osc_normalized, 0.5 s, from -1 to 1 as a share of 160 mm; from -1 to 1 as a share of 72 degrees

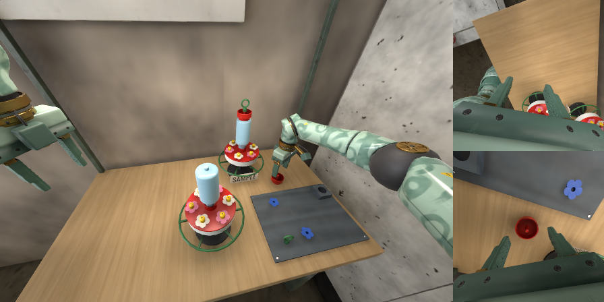R 629 -235 73, -1 0 -100, -66 75 1, 72. L 379 340 316, 1 0 -100, 95 -32 1, 60. Base. Head 0 38. Camera 159 0 542, 79 0 -61, 0 -100 0

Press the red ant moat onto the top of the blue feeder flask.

[0.012, -0.008, -0.065, 0.001, 0.001, -0.011, -0.32, 0.000, 0.000, 0.000, 0.000, 0.000, 0.000, -0.08, 0.000, 0.000, 0.000, 0.000, 0.000]
